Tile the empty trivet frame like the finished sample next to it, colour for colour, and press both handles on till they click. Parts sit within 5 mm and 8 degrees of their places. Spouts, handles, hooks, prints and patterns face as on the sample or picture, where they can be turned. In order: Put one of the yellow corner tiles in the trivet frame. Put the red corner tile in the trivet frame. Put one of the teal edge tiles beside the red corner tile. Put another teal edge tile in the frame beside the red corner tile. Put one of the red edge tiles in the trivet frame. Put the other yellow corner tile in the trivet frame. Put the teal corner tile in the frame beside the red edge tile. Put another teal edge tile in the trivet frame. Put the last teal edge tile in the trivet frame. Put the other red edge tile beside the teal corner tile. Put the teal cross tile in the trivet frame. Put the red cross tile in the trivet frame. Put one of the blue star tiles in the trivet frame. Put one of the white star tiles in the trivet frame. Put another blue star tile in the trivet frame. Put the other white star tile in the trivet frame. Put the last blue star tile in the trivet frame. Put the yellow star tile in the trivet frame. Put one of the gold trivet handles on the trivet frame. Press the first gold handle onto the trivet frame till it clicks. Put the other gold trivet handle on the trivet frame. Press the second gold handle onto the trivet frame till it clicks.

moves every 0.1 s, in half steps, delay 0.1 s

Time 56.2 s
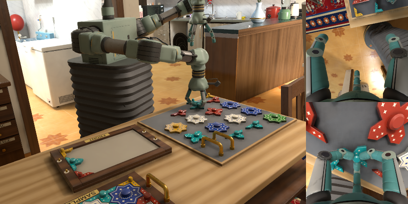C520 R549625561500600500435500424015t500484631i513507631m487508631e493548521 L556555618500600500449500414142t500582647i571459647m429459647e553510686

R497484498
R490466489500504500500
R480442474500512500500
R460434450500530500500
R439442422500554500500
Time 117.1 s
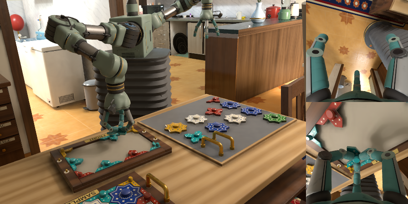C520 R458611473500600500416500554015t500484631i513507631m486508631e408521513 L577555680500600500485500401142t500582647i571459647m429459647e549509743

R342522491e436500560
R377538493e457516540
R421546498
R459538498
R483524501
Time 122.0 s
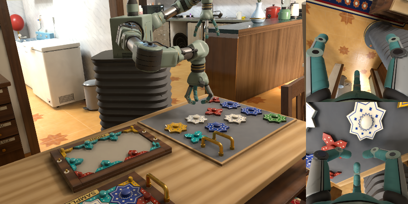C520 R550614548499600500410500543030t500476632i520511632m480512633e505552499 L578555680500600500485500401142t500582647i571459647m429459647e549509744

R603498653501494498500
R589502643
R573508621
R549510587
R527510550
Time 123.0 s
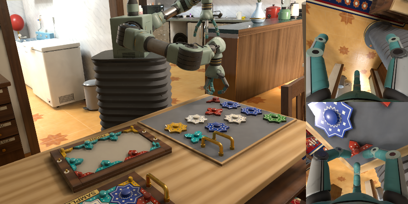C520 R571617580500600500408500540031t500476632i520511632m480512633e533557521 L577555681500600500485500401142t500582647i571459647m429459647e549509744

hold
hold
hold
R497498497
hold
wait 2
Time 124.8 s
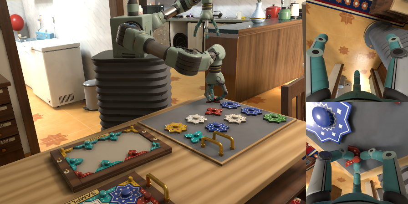C520 R572625580500600500408500540017t500483632i514508632m485509632e532562522 L577555681500600500485500401142t500582647i571459647m429459647e549509744

Rt500503498i497498497m505497497
Rt500506497i494497496m509495495
hold
Ri494496496m508494495
R496494499t500505498
R496486499
R491466489500502500500i494497497
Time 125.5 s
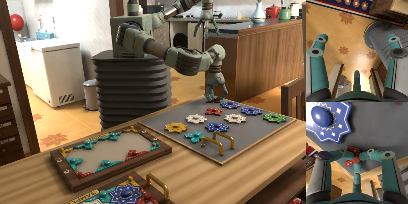C520 R571625580500600500408500540015t500484631i513507631m486508631e532562521 L578555681500600500485500401142t500582647i571459647m429459647e549509744

R479442473500506500500t500503498i497499498m505496497
R457434441500520500500
R430442406500538500500i497499498
R406462374500556500500t500504498
R392480358500566500500
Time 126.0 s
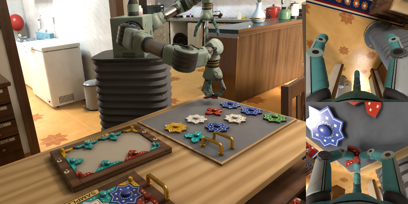C520 R564615570500600500414500551016t500483632i513507631m486508632e521556510 L578555681500600500485500401142t500582647i571459647m429459647e549509744

R385490354499570502500t500505497i495498497m506494496
R382496355499570502500i494497497
R380496356499570502500m507494495
R379498358499570502500i495497497
R377496359500570500500t500504498i497498498m506495496
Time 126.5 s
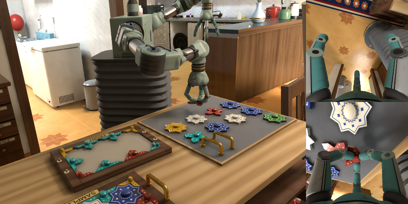C520 R541614540500600500448500586015t500484632i512507631m486508632e485551492 L577555680500600500485500401142t500582647i571459647m429459647e549509744

R374496361498570499500m505495497
R372496362498570501500i498499499
R369496364498570501500
R369496365499570502500e351414525
R367496369500570500500e358424535
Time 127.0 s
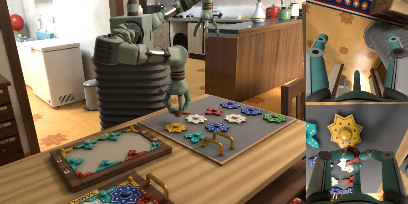C520 R516614512500600500495500600016t500484632i513507632m486508632e449534491 L577555680500600500485500401142t500582647i571459647m429459647e549509744

R367496371498570499500
R364498374498568499500
R375508388498558499500i497498498m505494496
R397520409500540500500
R428528439500522500500i496498498
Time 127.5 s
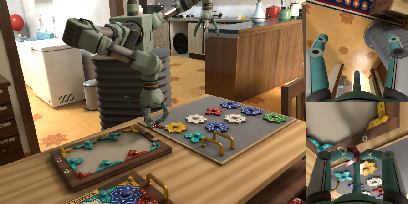C520 R490615486500600500540500592016t500483632i513507631m486507632e428524499 L577555680500600500485500401142t500582647i571459647m429459647e549509743

R460526465t500505497m506494495
R483518487
R494510498
Ri496497497
Rm507494495
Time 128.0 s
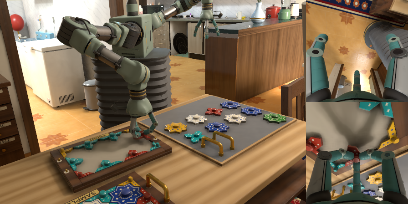C520 R483620480500600501546500589015t500483632i513507631m486507632e427524500 L578555680500600500485500401142t500582647i571459647m429459647e549509743

hold
hold
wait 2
R501496504
hold
hold
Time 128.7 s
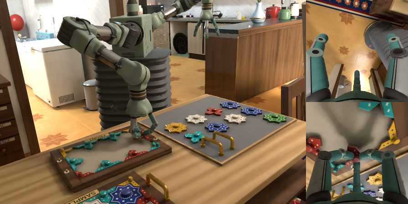C520 R484620480500600500546500589015t500483632i513506631m486507632e427524500 L577555680500600500485500401142t500582647i571459647m429459647e549509743

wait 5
R498496506500502500500
R498496508
R498498508
R496500505
R497506503t500506496i497498498
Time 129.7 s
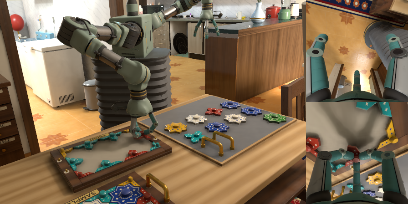C520 R483620481500600500546500589015t500483632i513506631m486507632e427524500 L577555680500600500485500401142t500582647i571459647m429459647e549509743

R499512504
R501514504
R505512506t500504498i497498499m505495496
R505508506t500501500i499499500m502498499
R505504506t500499500i501500500m499500500
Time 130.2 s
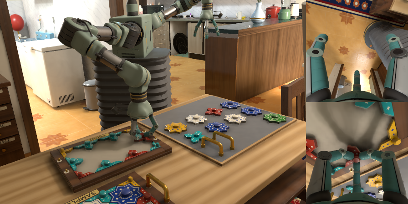C520 R484623482500600501546500589016t500483632i513507632m486507632e428525499 L577555680500600500485500401142t500582647i571459647m429459647e549509743

Rt500498500i502501500m498501500
Rt500497499i503502499m497502499
hold
Rt500498500m498501500
Ri502502501
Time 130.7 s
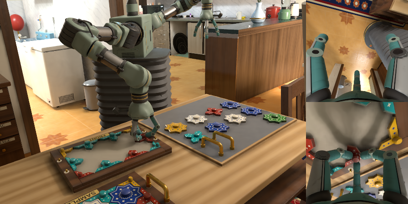C520 R484624482500600500546500589024t500479632i517509632m482509632e428525499 L577555680500600500485500401142t500582647i571459647m429459647e549509743

Ri502502501m499501501
R498490501
R498482501
R514464502e498500501
R545446503
R594442500498496499500t500497500i503502500m497502500
R644454501500492500500
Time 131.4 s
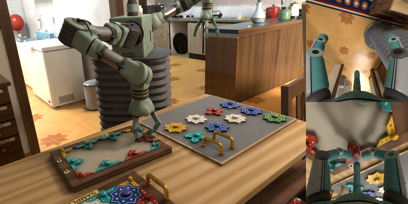C520 R488618482500600500546500589026t500479632i518510632m482510632e430525498 L577555680500600500485500401142t500582647i571459647m429459647e549509743

R679474501500490500500
R698488500500488500500
R689498502500490500500
R662506504
R615510505499496498500
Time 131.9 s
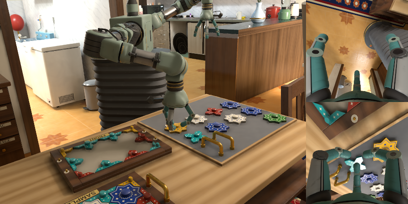C520 R520614481499600500540500591032t500476632i521512632m479512632e453537491 L578555680500600500485500401142t500582647i571459647m429459647e549509743

R563510504
R526506503
R506504502
hold
hold
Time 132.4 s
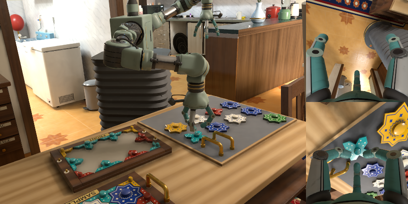C520 R535616482500600500539500592032t500476632i521512632m479512632e466544490 L577555680500600500485500401142t500582647i571459647m429459647e549509744

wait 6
R498496501
hold
hold
R496512505
R496528505
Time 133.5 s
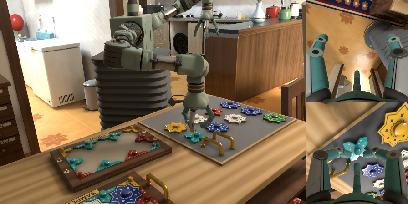C520 R535617482500600500539500592032t500476632i521512632m479512632e466544490 L577555680500600500485500401142t500582647i571459647m429459647e549509744

R496540507
R498542506t500505500i497498500m503498500
R499534504i492495500m509495500
R499522504t500505500i496498500m504498500
Rt500503501i496498500m504498500
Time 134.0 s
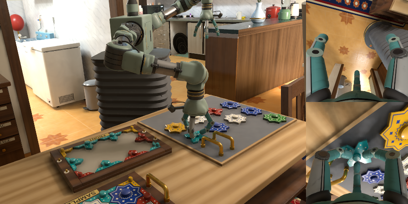C520 R535624482500600500539500592023t500480632i517509632m483510633e467546490 L578555680500600500485500401142t500582647i571459647m429459647e549509744

Rt500503501i497498500m498501500
R498500501t500499499i497498498m503498498
Rt500502497i494497496m507496496
Rt500504496i492495494m510494494
Rt500504498i494497497m507496497
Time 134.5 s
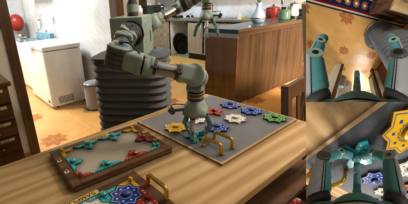C520 R535625482500600500539500592018t500482631i514508631m486508631e467547490 L577555680500600500485500401142t500582647i571459647m429459647e549509744

hold
Ri494497497m506497497
R497492503t500504497i493497496m506496496
R498484501
R487466500500502500500
R470442495500504500500t500504498i494496496
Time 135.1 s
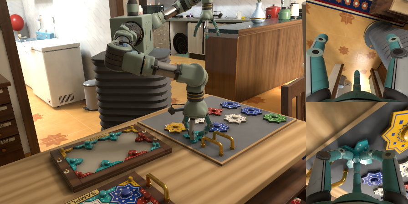C520 R535625482500600500539500592017t500482631i514507631m486508631e467546490 L577555680500600500485500401142t500582647i571459647m429459647e549509744

R434434491500514500500
R389440482500528500500
R351460475500538500500e379428514
R329478471500546500500e369428526
R323488471500548500500e373434536
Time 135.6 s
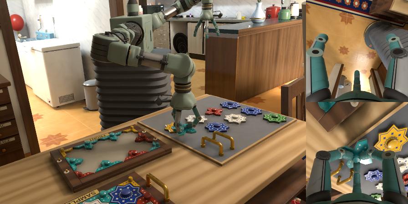C520 R517614479500600500552500585017t500482631i514507631m486508631e447533492 L577555680500600500485500401142t500582647i571459647m429459647e549509744

R321494470500550500500e376438545
R321498470502550501500e385450550
R323500471502548501500
R341508474500540500500
R369520478500528500500
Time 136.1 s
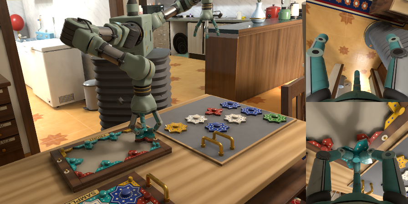C520 R481614472500600500578500563017t500482631i514507631m486508631e423523502 L577555680500600500485500401142t500582647i571459647m429459647e549509744

R410528486
R450526492
R480518498499502502500
R494508500
hold
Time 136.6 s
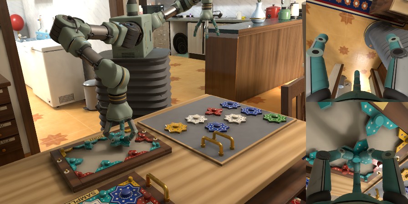C520 R467620469500600500583500555017t500482631i514507631m486508631e419522504 L578555680500600500485500401142t500582647i571459647m429459647e549509743

R497498503
hold
hold
hold
hold
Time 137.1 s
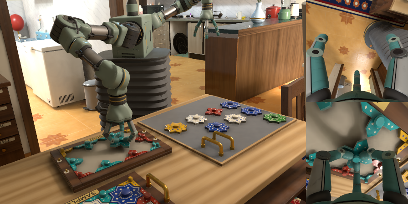C520 R467620469500600500584500555017t500482631i514507631m486507631e419522504 L577555680500600500485500401142t500582647i571459647m429459647e549509743

hold
R499498502i494496496m505495496
R501498502
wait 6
R499498502500506500500
R500500500500508500500
R502506501500508500500
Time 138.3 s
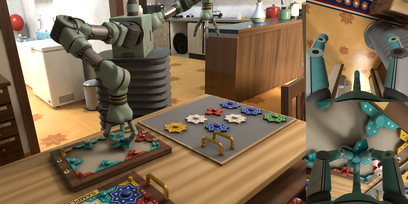C520 R467620470500600500584500554017t500481631i514506631m486507631e419523504 L577555680500600500485500401142t500582647i571459647m429459647e549509743

R499512502
R499514502
R499512502i496497498m504497498
R499508502t500501499i499499499m502499499
Rt500499500i501500500m499500500
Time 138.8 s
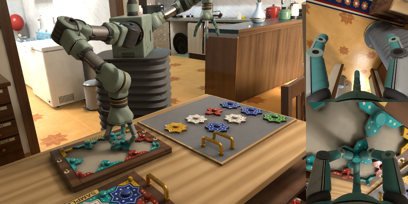C520 R467623469499600500586500552018t500481631i514507631m486507632e420524503 L577555680500600500485500401142t500582647i571459647m429459647e549509743

Rt500498500i502501500m498501500
R498498501t500497500i502502500m497501500
hold
Rm498501500
Rt500501500
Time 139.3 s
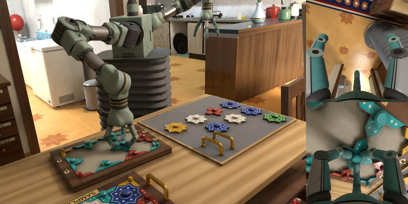C520 R467624469499600500586500552024t500478631i517508632m483508632e420524503 L577555680500600500485500401142t500582647i571459647m429459647e549509743

Rt500501500
R499492502
R499482502e493502504
R509466511498498499500i502501500m499501500e492494506
R528448525498494499500t500499500i502502500m499502500
R563444550500482500500t500497501i504503501m497503501
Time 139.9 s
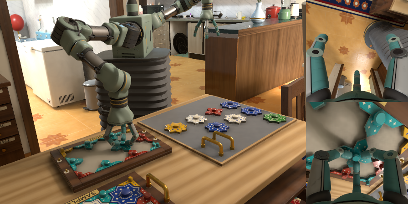C520 R468621470500600500585500552025t500479631i518509632m482509632e419523504 L577555680500600500485500401142t500582647i571459647m429459647e549509743

R598454577500466500500
R628470598500454500500
R643484609500446500500
R648492614500442500500
R648496614501440498500
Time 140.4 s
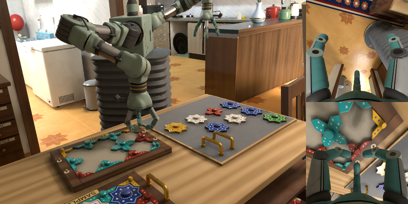C520 R490614486499600500569501572032t500476632i521512633m479512633e431524498 L578555680500600500485500401142t500582647i571459647m429459647e549509743

R647498616501440498500
R647498616501442498500
R647498616501442498500
R649496617501442498500
R650496615500440500500e676596496
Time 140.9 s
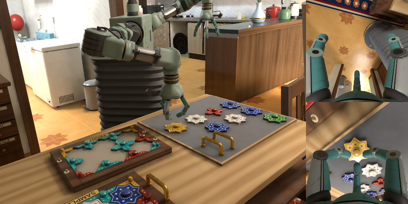C520 R517614507500600500537500593032t500476632i521512633m479512633e452535491 L577555680500600500485500401142t500582647i571459647m429459647e549509743

R650496615500440500500e686586513
R650496615500442500500e688568528
R648496614501442498500
R635500607501450498500
R611506589500466500500
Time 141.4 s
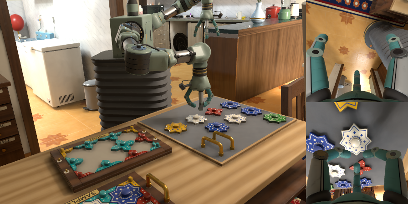C520 R551614532500600500493500600032t500476632i521512633m479512633e494553495 L578555680500600500485500401142t500582647i571459647m429459647e549509744

R579510565500480500500
R544510536
R518506516
R503504505
R498502501
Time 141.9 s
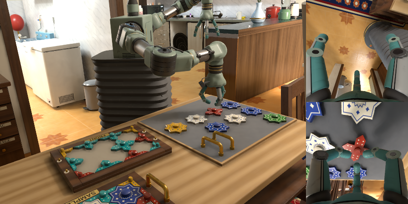C520 R564616542499600500481500598032t500476632i521512633m479512633e507556501 L578555680500600500485500401142t500582647i571459647m429459647e549509744

hold
hold
hold
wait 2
R496498499
hold
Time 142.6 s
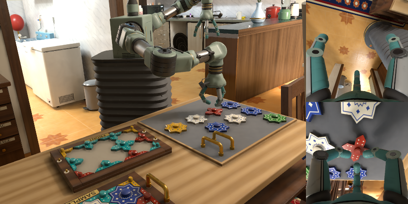C520 R564617542500600500481500598032t500476632i521512633m479512633e507556501 L578555680500600500485500401142t500582647i571459647m429459647e549509744

hold
hold
R497514503
R495530503
R494542505
R495544503t500505500i496498500m504498500
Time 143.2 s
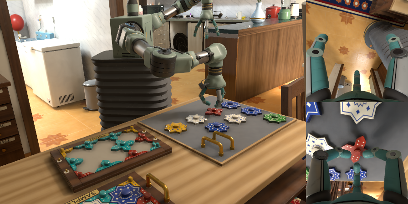C520 R564620542500600500481500598032t500476632i521512633m479512633e506558501 L578555680500600500485500401142t500582647i571459647m429459647e549509744

R497534503t500506500
R498522501i495498500m504498500
R498510501t500504500i495498500m504497500
Rt500503500i496498500m504497500
Rt500503500i497498500m500500501
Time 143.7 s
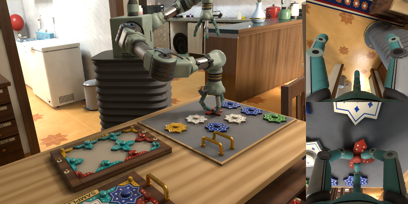C520 R564625542500600500481500598021t500482632i516509632m483510632e506561502 L577555680500600500485500401142t500582647i571459647m429459647e549509744

Rt500500499i499499499m502499499
Rt500502498i496497497m505497497
Rt500504496i493496494m509495494
Rt500505497i492496495
Ri493496496
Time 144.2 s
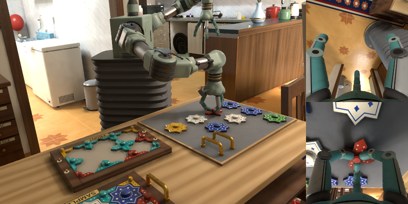C520 R564625542500600500481500598017t500483631i513507631m485508631e506561502 L578555680500600500485500401142t500582647i571459647m429459647e549509744

R496494499m507496496
R496486499
R488466492
R474442482t500503498i495498497m506496497
R443434460t500502499i496498498m505497498
R405442433500496500500m505497497
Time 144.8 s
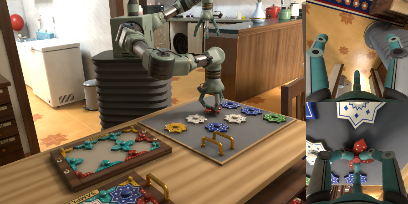C520 R560619539500600500481500598017t500483631i513507631m485508632e502557499 L578555680500600500485500401142t500582647i571459647m429459647e549509744

R374462411500494500500t500504498i495497497m506496496
R357478398500492500500i494497496m507496495
R350490393500492500500t500505497i493497495m508496495
R351494391
R351496391500494500500i493497496
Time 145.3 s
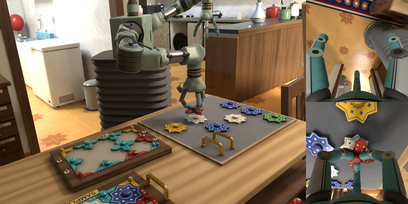C520 R533614519500600500476500597017t500483631i513507631m485508631e469546490 L577555680500600500485500401142t500582647i571459647m429459647e549509744

R350496393499494502500
R350494393499492502500
R348494393498492501500e360418536
R348496393498492499500e368428545
R349496391498494499500
